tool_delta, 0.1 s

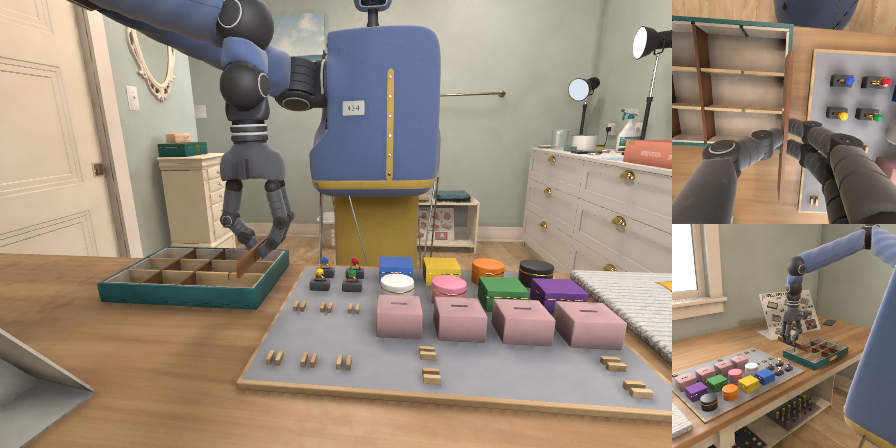R -141 197 619, 1 100 1, 99 -1 -15, 0, tips 0 -11 176, 15 11 177, -15 10 177. Base. Camera 1059, -1 26 97, 100 2 0

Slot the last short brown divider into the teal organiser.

R530460502500501500500t500519491i500485493m500485493 B500500500
